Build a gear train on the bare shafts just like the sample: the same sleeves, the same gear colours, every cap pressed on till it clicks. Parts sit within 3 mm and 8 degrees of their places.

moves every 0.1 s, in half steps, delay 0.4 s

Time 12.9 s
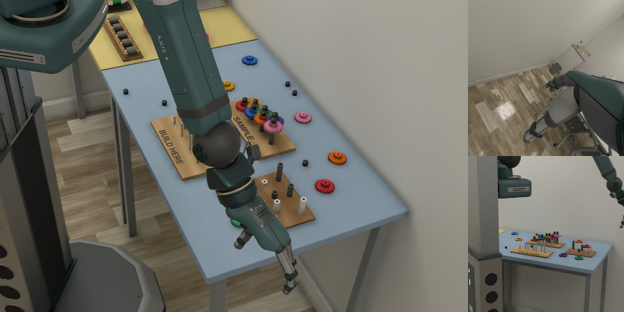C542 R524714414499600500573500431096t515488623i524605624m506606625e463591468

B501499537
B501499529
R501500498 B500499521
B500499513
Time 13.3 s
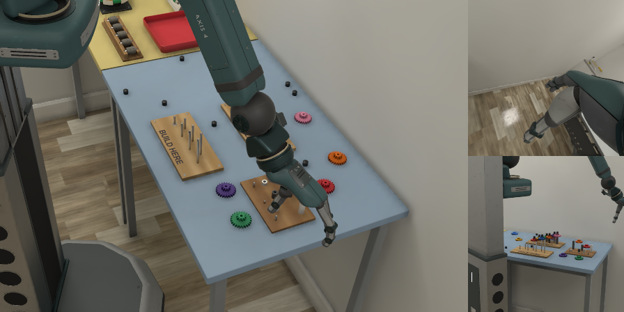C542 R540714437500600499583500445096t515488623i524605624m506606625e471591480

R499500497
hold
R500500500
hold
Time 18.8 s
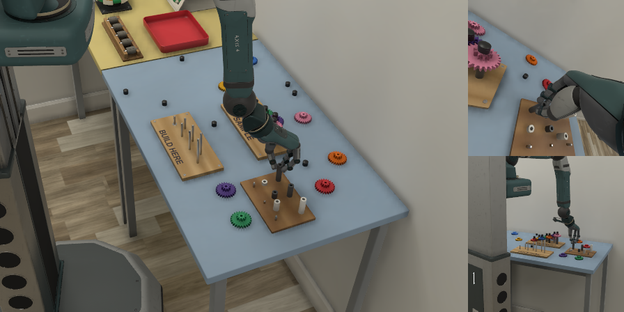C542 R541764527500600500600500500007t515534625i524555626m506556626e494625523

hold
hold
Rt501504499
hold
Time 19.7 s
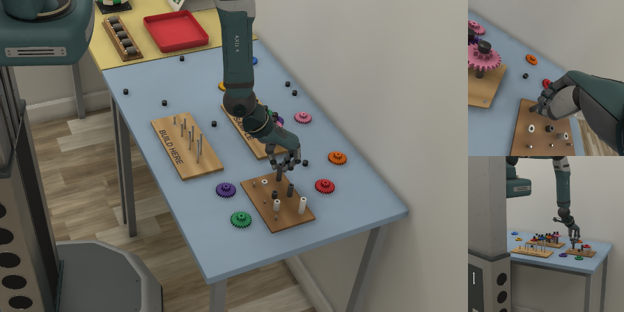C542 R541764527500600500600500500007t515536625i524556625m506558625e494625523

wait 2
R500490500
R500478500
R497460501
R492446502500498500500
R476440510
R456442517499496502500
R430454524499494502500
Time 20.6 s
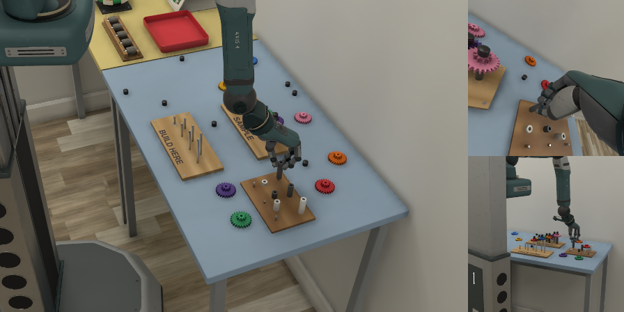C542 R540761527500600500600500500007t515536625i524556625m506558625e494623523

R411466529500492500500
R399474532500492500500
R395476530499492502500
R394476527499490502500
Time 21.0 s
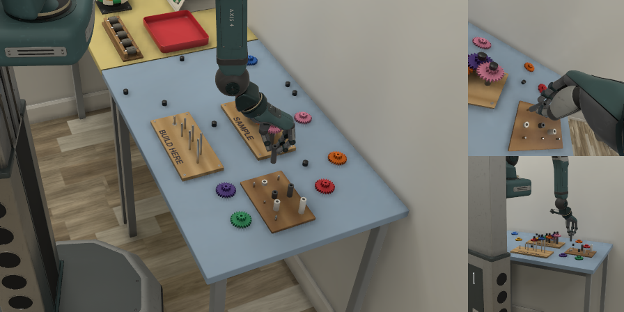C542 R534749529500600500600500502007t515536625i524556625m506558625e492611524

R395478523500492500500
R396482519502492501500
R406488515501492503500
R428496511
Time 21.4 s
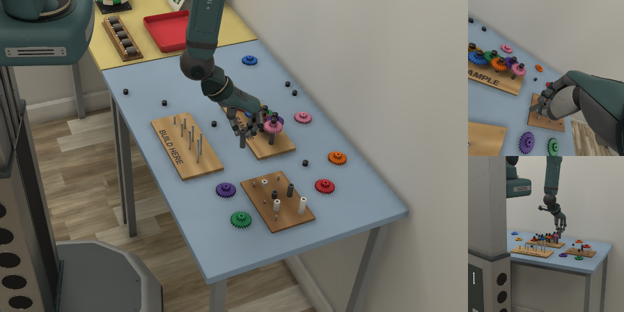C542 R513743535501600500600499508007t515536625i524556625m506558625e489603529

R451504506500496500500
R476508503
R490510501
R499506502
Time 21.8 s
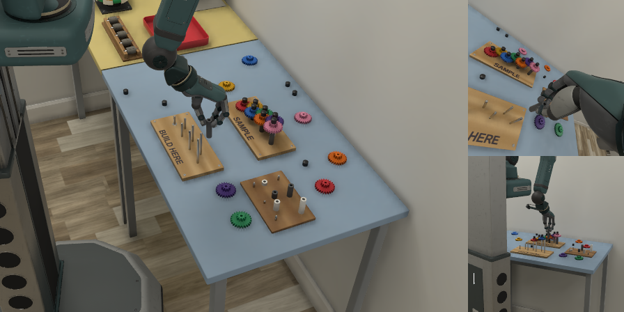C542 R493739538500600500599500514007t515536625i524556625m506558625e488602533

hold
hold
hold
hold
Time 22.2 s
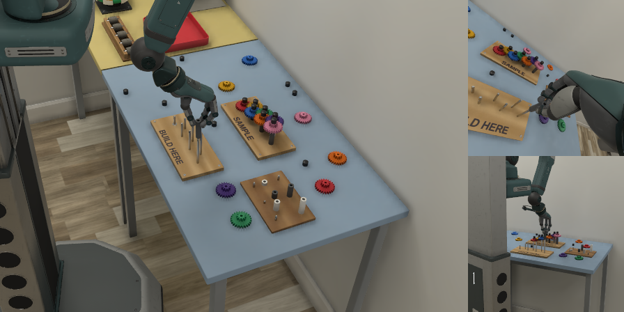C542 R488741539500600500599500515007t515536625i524556625m506558625e489605535

R498504499
R498506499
R498510499
R500514500
R501528503
R503544504
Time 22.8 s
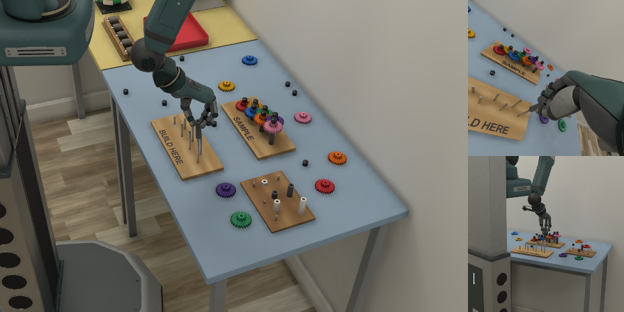C542 R488742539500600500599500515007t515536625i524556625m506558625e490606535

R501560503
R500566500500500500500
R500564500
R500556500
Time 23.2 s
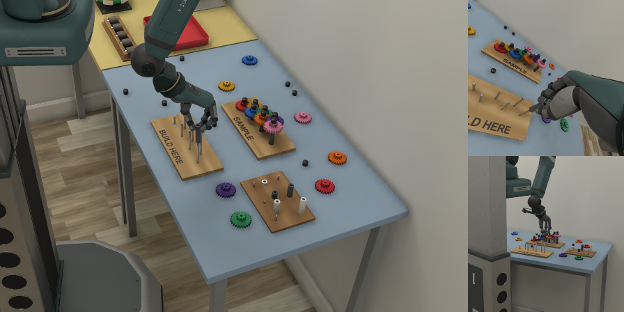C542 R488746539500600500599500515007t515536625i524556625m506558625e491610536

R500538500
R500520500
R500508500
hold
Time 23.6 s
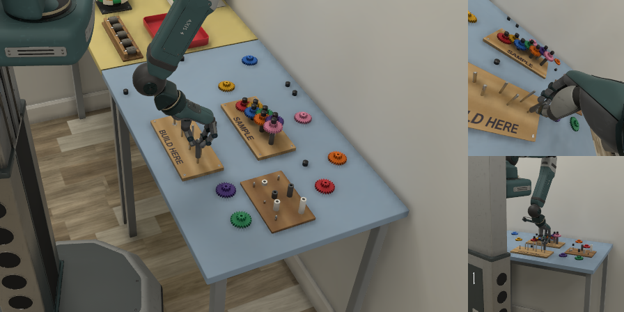C542 R488759539500600500599500515007t515536625i524556625m506558625e493623536

hold
R500500500t500502500i500499500m500499500
R500498500t500501500i500500501m500500501
R500500500t500498500i500502500m500502500
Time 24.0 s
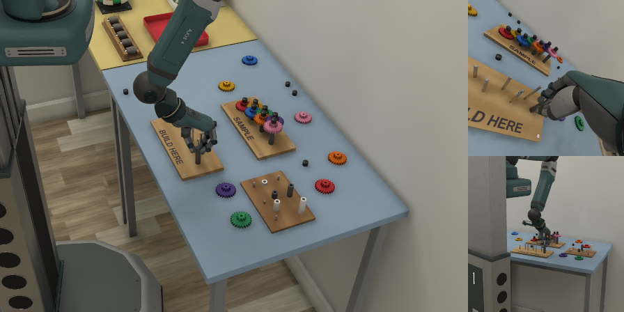C542 R488763539500600500599500515007t515536625i524556625m506558625e494629536

R500500500t500496500i500504500m500504500
R500492500t500493499i500509499m500507499
R500480500i500507499
R502458501t500497500m500503500
R505442498i500501500
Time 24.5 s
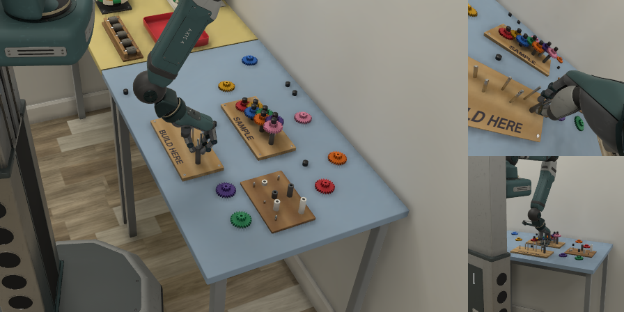C542 R488763539500600500599500515009t515534625i524557626m506559626e494629536

R519432494500502500500m500499500
R537436490500506500500
R562454481500508500500
R581478473499510502500
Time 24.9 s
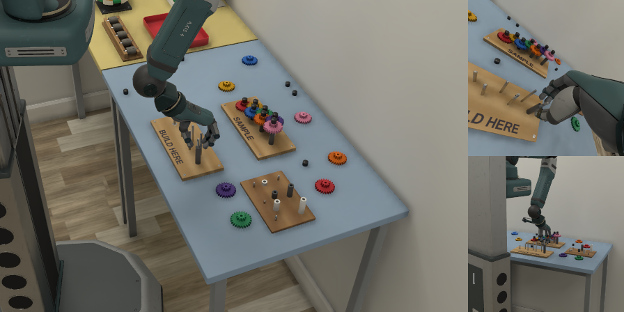C542 R489757539500600500599500515022t515529624i524565625m506565625e493624536

R597498464500514500500
R602510458500514500500
R600516450500514500500
R598518444500514500500
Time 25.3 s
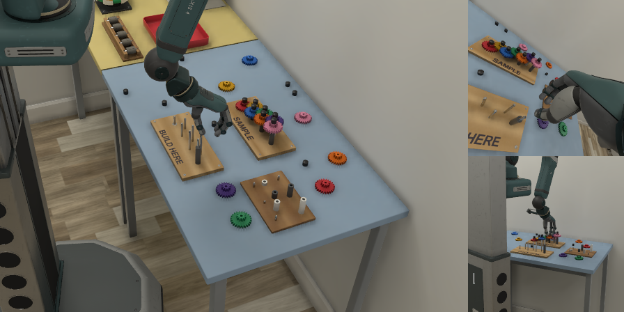C542 R498746537500600500599500511021t515529625i524565625m506564625e491609533

R595518438500514500500
R593518434500514500500
R590518430499514497500
R587516427499514497500
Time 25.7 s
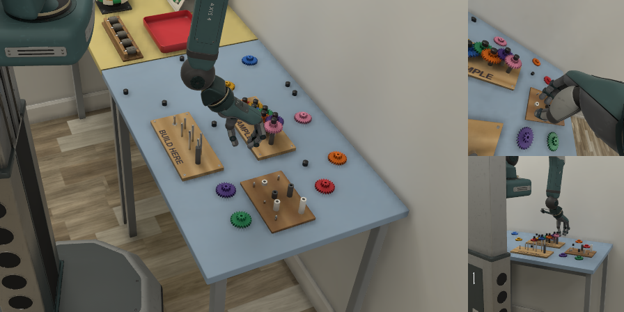C542 R519748528500600500600500501021t515529625i524565625m506564625e491607525

R578518426500514500500
R569520431500512500500
R554520443499510497500
R536518458499506497500
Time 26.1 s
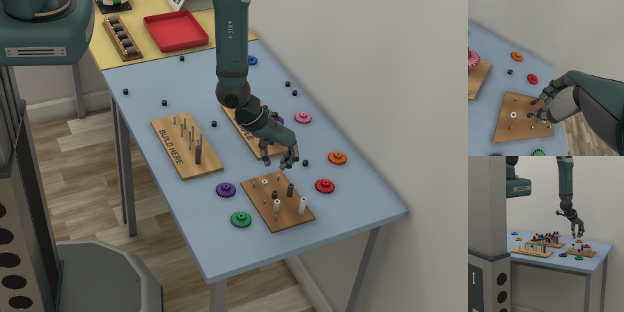C542 R538752515500600500600500491021t515529625i524565625m506564625e492612516

R518516476
R506510489
R502506496
hold
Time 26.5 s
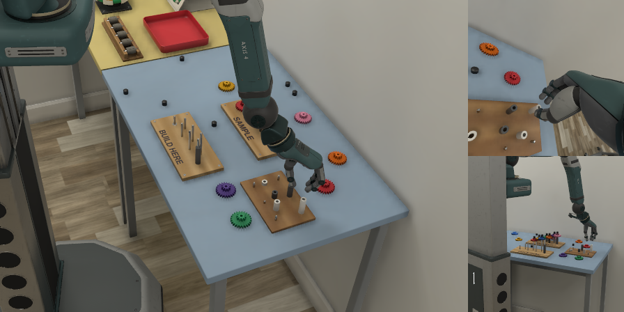C542 R552757502500600500598500482021t515529625i524565625m506564625e493620509

hold
hold
hold
R497510501
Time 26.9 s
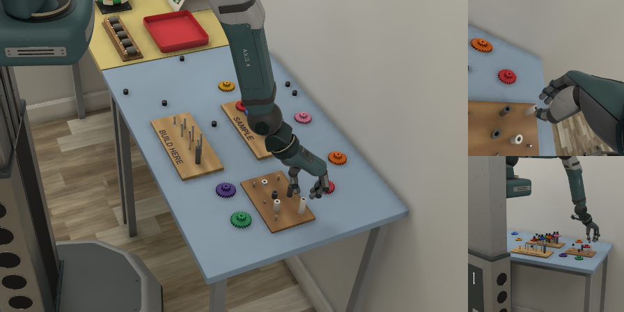C542 R553759500500600500598500482021t515529625i524565625m506564625e493624507

R497520501
R498530499
R501530498
R498524499
R500514500
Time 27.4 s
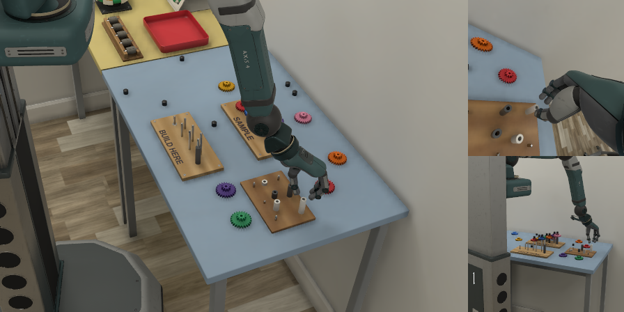C542 R553760500500600500598500482021t515529625i524565625m506564625e493624507

hold
R500502500
hold
hold
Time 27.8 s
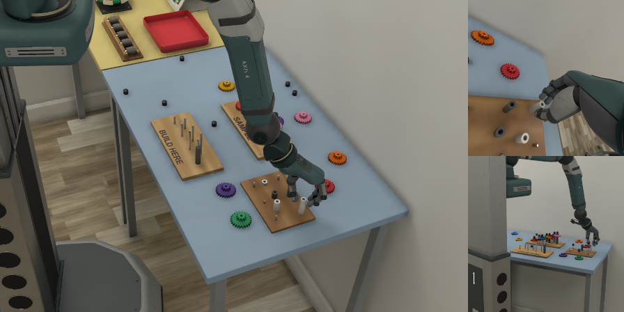C542 R553765500500600500598500482021t515529625i524565625m506564625e493630507

Rt500507499i500495500m500495500
hold
Rt500506500i500495500m500495500
Rt500504500i500495500m500495500
Rt500503500i500495500m500495500
Rt500499500i500499500m500495500
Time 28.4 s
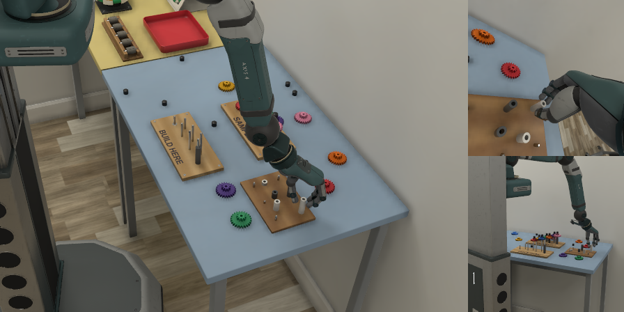C542 R553766500500600500598500482016t515532625i524563625m506562625e493631507

Rt500503499i499498499m500499499
Rt501507498i499498499m500499499
Rt500506498m500501499
Rm500499499
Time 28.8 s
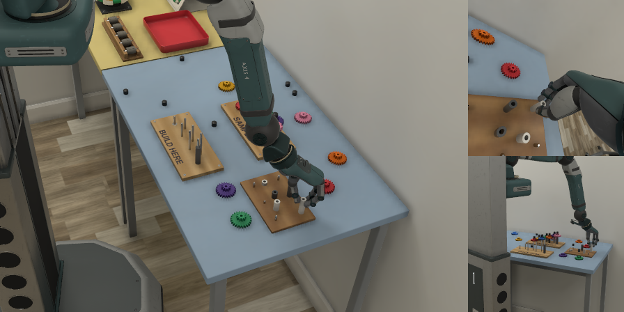C542 R553766500500600500598500482008t515535625i524558626m506557626e493631507

hold
Rt500504499
hold
R500500500t501504499
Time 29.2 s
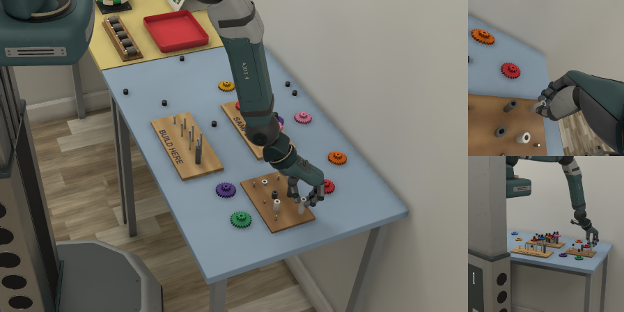C542 R553766500500600500598500482007t515536624i524559626m506557625e493631507

hold
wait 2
Rt500504499
hold
hold
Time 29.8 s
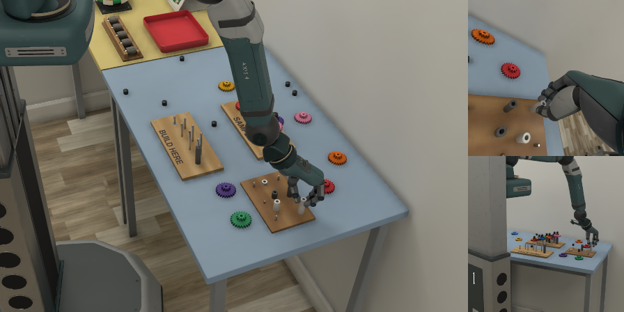C542 R553766500500600500598500482007t515536624i524559626m507557625e493631507

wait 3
R500490500
R500478500
R499460502
R494446506
R484440521500498500500
R472444539500494500500
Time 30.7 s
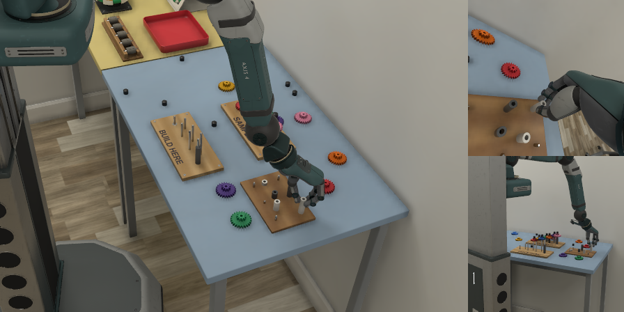C542 R553765500500600500598500482007t515536624i524559626m507557625e493630507

R456460560499488502500
R441474575499486502500
R430484583502484501500
R425488584502484501500
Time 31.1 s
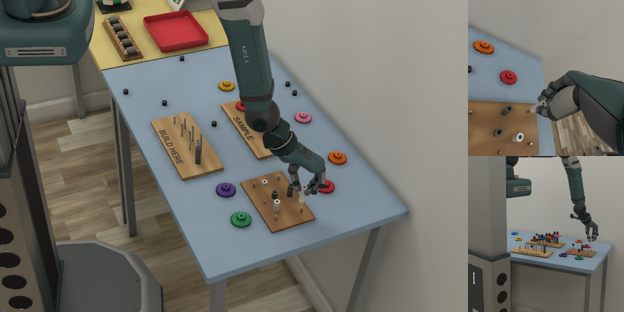C542 R552755502501600500598499482007t515536624i524559626m507557625e493620508

R417490582502482501500
R414488579500482500500
R410488574500482500500
R407488570501482503500
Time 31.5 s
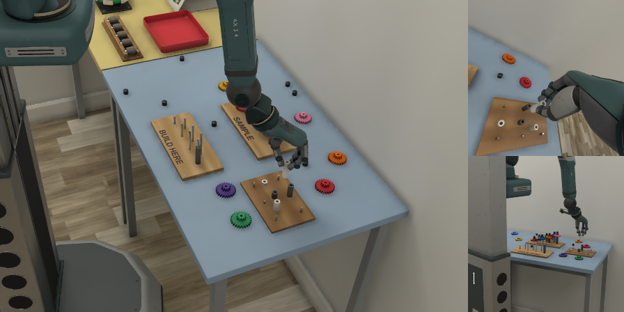C542 R540749515501600500600499492007t515536624i524559626m507557625e491610516

R404490564501482503500
R402490559502482501500
R402490551500482500500
R406494543502484501500
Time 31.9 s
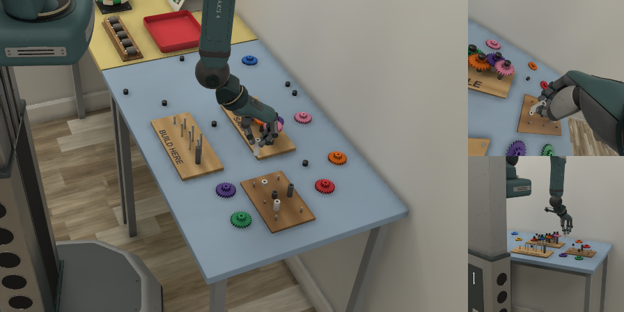C542 R522746531501600500600499504007t515536624i524559626m507557625e490606526

R424500532502488501500
R447506522502490501500
R471510512
R488510505
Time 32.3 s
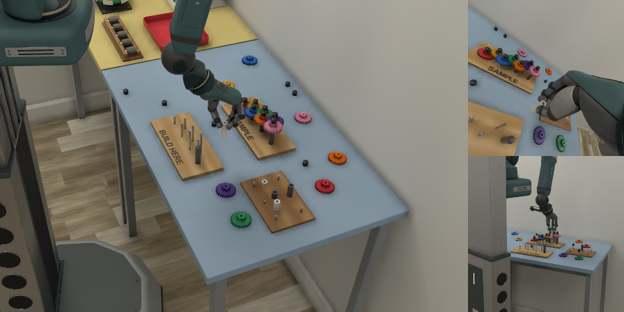C542 R502744543501600500598499517007t515536624i524559626m507557625e489604537

hold
R499502502
hold
hold
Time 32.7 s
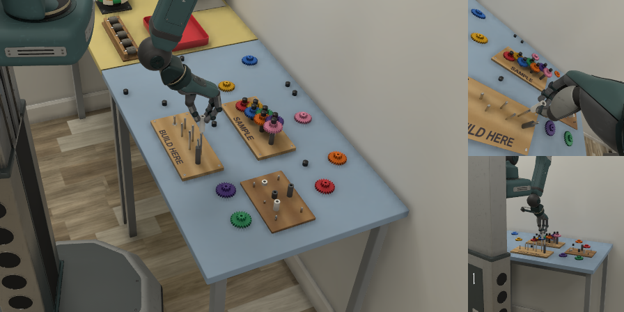C542 R490744547500600500597500524007t515536624i524559626m507557625e489608543

hold
R502502501
R502506501500498500500
R502508501
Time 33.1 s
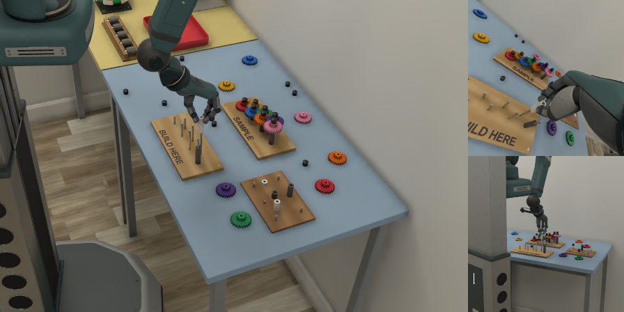C542 R490745548500600500597500524007t515536624i524559626m507557625e489608543

R501512498
R501524498500500500500
R499538497
R499552497
R499560497
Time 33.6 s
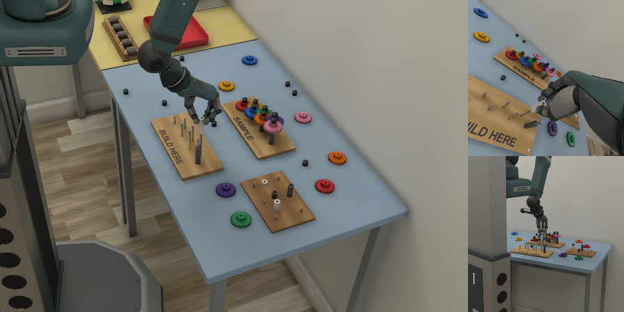C542 R490746548500600500597500525007t515536624i524559626m507557625e489609544

R500562500
R500554500
R500536500
R500518500
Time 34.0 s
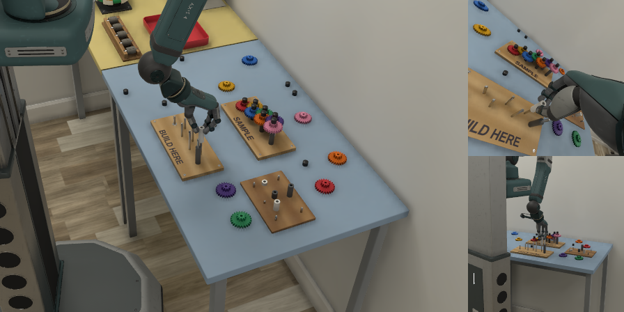C542 R490755547500600500597500525007t515536624i524559626m507557625e491617544

hold
hold
hold
Rt500503499
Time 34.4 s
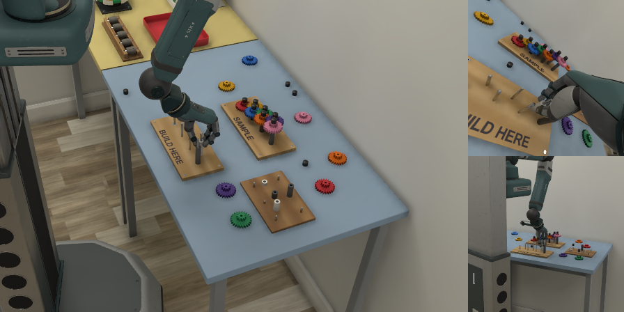C542 R490765547500600500597500525007t515536624i524558626m507557625e492629544

R500498500t500501500i500499500m500499500
R500500500t500499500i500501500m500501500
R500500500t500497500i500503500m500503500
R501492498t500495500i500506500m500506500
R501480498t500494500i500506500m500507500
R503458499t500496500i500504500m500505500
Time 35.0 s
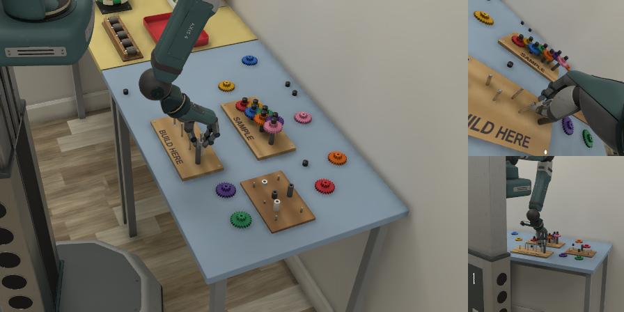C542 R490765547500600500597500525008t515536624i524558626m507557625e492629544

R507440499500502500500i500501500m500502500
R522434494500504500500
R541440488500508500500
R566460479500510500500
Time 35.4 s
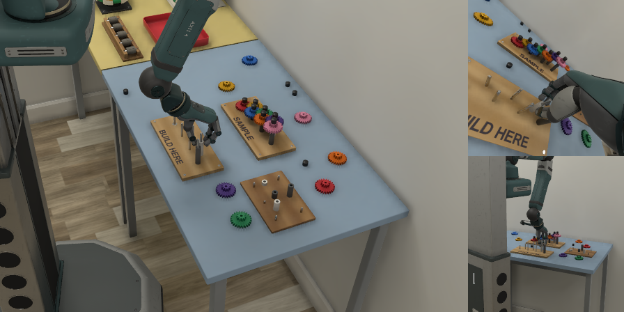C542 R490763547500600500597500525017t515531624i524563626m507562625e492627544

R585482469500514500500
R597502459500516500500
R601514452500516500500
R600520445500516500500
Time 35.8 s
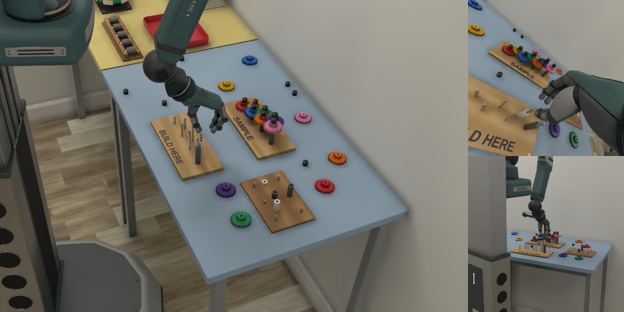C542 R495751546500600500598500522021t515529624i524565626m507564625e491613541

R599520440500518500500
R595520433500518500500
R590520430500516500500
R582522428498514499500
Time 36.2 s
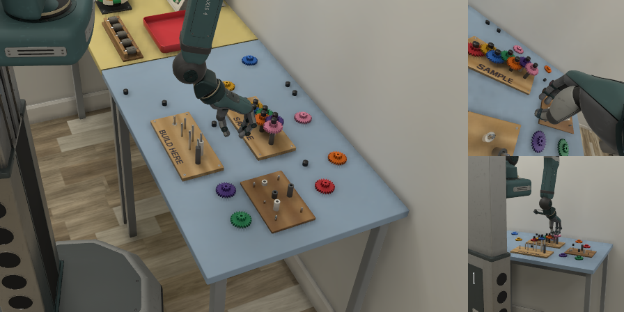C542 R514750539500600500599500511020t515529624i524565626m507564625e491609533

R574522431498514499500
R556522442499512497500
R540520456499508497500
R520516475
